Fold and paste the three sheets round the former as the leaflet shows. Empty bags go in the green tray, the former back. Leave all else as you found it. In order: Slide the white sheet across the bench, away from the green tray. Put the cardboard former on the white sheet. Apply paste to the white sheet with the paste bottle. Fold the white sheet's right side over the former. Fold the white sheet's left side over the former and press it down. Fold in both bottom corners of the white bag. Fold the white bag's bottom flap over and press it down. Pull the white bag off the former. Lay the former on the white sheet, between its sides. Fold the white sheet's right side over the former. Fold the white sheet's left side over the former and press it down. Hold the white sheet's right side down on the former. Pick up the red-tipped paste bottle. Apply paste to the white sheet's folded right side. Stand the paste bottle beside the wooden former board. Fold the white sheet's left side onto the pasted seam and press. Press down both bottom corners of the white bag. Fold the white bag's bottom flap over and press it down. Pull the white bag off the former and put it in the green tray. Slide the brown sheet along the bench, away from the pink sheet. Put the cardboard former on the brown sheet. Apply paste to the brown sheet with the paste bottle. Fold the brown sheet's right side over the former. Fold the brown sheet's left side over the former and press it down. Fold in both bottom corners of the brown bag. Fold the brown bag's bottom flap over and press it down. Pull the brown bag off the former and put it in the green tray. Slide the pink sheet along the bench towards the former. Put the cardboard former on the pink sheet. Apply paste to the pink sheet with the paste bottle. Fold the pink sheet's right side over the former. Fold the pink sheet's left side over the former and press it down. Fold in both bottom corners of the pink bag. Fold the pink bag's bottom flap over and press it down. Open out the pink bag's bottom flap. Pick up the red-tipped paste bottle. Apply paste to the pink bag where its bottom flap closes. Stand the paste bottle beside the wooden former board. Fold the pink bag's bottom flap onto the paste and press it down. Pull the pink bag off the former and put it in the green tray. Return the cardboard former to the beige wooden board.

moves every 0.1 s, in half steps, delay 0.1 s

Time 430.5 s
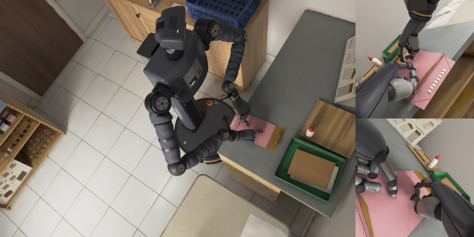C564 R499912381523597503597477507000t533578594i529610621m505540564r490537558l478538555e407843328 L491912411512597480447524581000t533422595i529391621m505460564r490462559l478462555e497860518

R502514492
Ri497494502
hold
Ri498495502 Li497504502
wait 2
Li497503502
Ri497495502
hold
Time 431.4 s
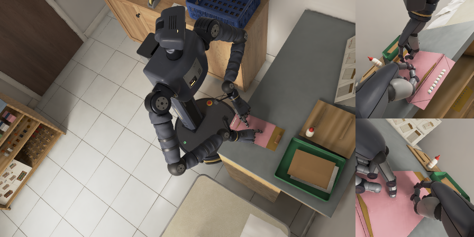C564 R499912381523597503597477507000t533578594i529610621m505540564r490537558l478538555e407843328 L490912411512597480447524581000t533422595i529391622m505460564r490462559l478462555e497860518

hold
Li498505501
hold
Li498504501
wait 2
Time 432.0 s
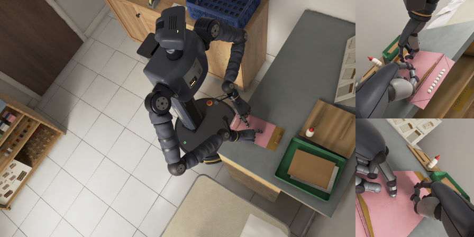C564 R499912381523597503597477507000t533578594i529610621m505540564r490537558l478538555e407843328 L491912411512597480447524581000t533422595i529390621m505460564r490462559l478462555e497860517

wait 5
Li499504501
Ri498494502
hold
Li498504502
Li498505502
hold
hold
Li498504502
hold
R505508494 L508506497
R513496497 L509494491
R514482498 L511478487i498504502e518496482
R507466499 L508464493
